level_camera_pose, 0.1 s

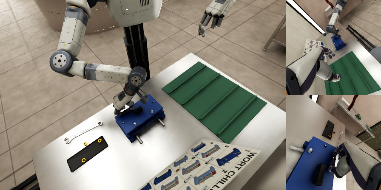R -158 662 363, 0 100 0, -91 0 -42, 5, tips 17 32 106, 18 60 108, 6 45 64, -10 42 57, -22 42 51. L 245 398 610, 0 100 0, 78 0 63, 70, tips 15 -5 125, 24 -89 125, 6 -89 125, -10 -40 66, -22 -40 59. Base. Camera 745, -9 82 57, 99 10 0
R461665341500600500409500458005t500500500i500500500m500500500r500500500l500500500 L561600402500600500578500563070t500500500i500500500m500500500r500500500l500500500 B500500500

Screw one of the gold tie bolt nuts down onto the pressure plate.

R460665340501600500427500431010t500496500i500504500m500499500l501499501 L561599402500600500578500563070m500499500
